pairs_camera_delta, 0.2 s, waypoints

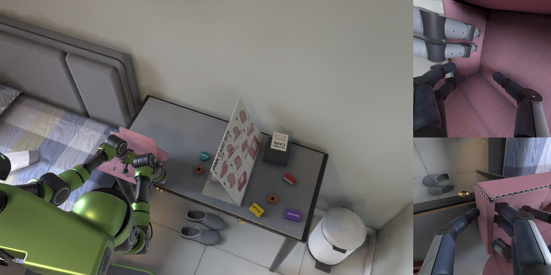R -256 200 1765, -27 28 92, -88 -45 -12, 12, tips 0 -13 145, 12 16 146, -12 16 146. L -286 144 1800, 72 43 54, -67 23 71, 55, tips 0 28 144, 12 -54 145, -12 -36 146. Base. Camera 1633, 1 -55 -84

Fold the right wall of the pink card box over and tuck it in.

R: position x=+0 y=+0 z=+2 rotation rx=-0.1 ry=-0.2 rz=+0.1 grip=+5 thumb thumb_x=+0 thumb_y=-2 thumb_z=-1 index index_x=+0 index_y=+3 index_z=+0 middle middle_x=+0 middle_y=+3 middle_z=+0 | L: position x=+2 y=+13 z=+13 rotation rx=+0.2 ry=-2.2 rz=+0.9 grip=+3 thumb thumb_x=+0 thumb_y=+10 thumb_z=+2 index index_x=+0 index_y=+15 index_z=+2 middle middle_x=+0 middle_y=+0 middle_z=+0 | base forward=+0 left=+0 turn_left=+0.0
